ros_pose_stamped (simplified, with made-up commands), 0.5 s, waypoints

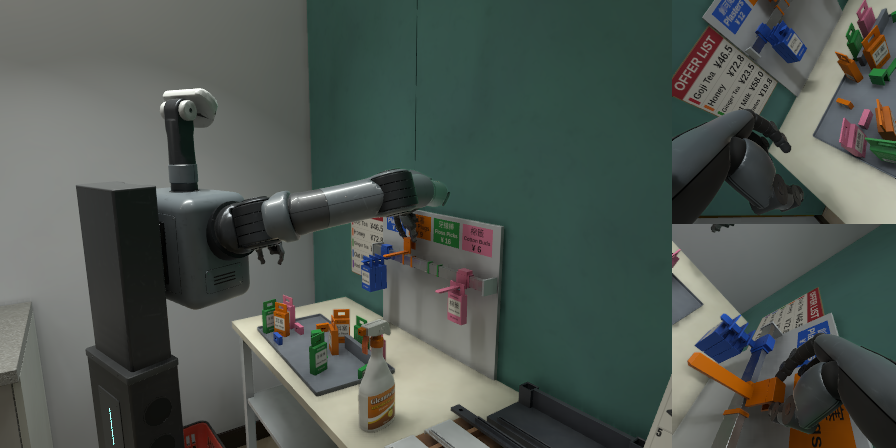R 698 -210 356, 36 -9 -93, 47 88 9, 15, tips 16 25 123, 25 67 125, 6 45 64, -13 42 57. L 542 279 231, 13 12 -98, -70 71 -1, 28, tips 17 -16 124, 26 -76 125, 6 -44 75, -13 -40 66. Base. Camera -526 -975 667, 74 65 -18, 66 -75 -2
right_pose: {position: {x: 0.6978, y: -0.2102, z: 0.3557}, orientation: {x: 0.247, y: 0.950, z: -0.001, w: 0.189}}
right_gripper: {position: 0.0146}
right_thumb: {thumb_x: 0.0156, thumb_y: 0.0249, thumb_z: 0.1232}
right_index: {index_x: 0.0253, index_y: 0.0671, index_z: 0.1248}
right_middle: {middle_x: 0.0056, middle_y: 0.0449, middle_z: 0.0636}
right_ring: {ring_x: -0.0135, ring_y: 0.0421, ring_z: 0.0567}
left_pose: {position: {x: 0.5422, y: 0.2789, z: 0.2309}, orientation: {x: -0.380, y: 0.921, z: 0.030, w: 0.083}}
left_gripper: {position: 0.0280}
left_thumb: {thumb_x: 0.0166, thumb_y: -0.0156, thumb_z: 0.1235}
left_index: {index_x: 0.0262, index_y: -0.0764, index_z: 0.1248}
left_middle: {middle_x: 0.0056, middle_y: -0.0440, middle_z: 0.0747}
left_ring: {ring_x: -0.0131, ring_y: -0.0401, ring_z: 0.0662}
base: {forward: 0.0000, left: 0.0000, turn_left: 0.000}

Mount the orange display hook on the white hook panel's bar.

right_pose: {position: {x: 0.6958, y: -0.2109, z: 0.3422}, orientation: {x: 0.267, y: 0.945, z: -0.001, w: 0.189}}
right_gripper: {position: 0.0000}
right_thumb: {thumb_x: 0.0196, thumb_y: 0.0379, thumb_z: 0.1203}
right_index: {index_x: 0.0244, index_y: 0.0544, index_z: 0.1216}
right_ring: {ring_x: -0.0135, ring_y: 0.0431, ring_z: 0.0567}
left_pose: {position: {x: 0.5423, y: 0.2790, z: 0.2308}, orientation: {x: -0.380, y: 0.921, z: 0.030, w: 0.082}}
left_thumb: {thumb_x: 0.0165, thumb_y: -0.0157, thumb_z: 0.1235}
left_index: {index_x: 0.0266, index_y: -0.0768, index_z: 0.1248}
left_middle: {middle_x: 0.0056, middle_y: -0.0440, middle_z: 0.0748}
left_ring: {ring_x: -0.0133, ring_y: -0.0401, ring_z: 0.0663}
